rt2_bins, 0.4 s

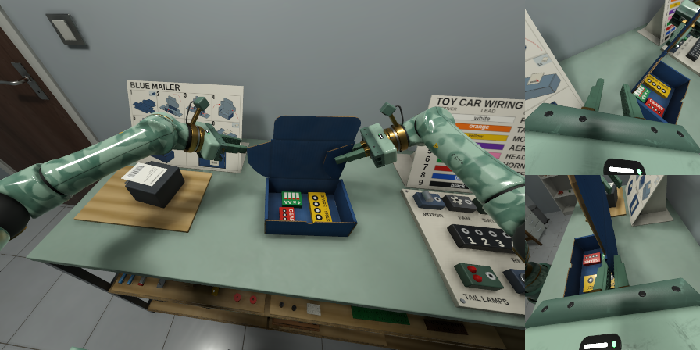R 602 -140 971, -9 87 -48, 99 12 4, 7. L 602 141 982, 55 -67 -49, -78 -62 -2, 31. Base. Head 8 46. Camera 168 12 1320, 69 10 -72, 14 -99 0

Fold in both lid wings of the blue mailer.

0 128 128 128 128 128 128 239 116 110 120 128 124 111 143 128 128 128 128 128
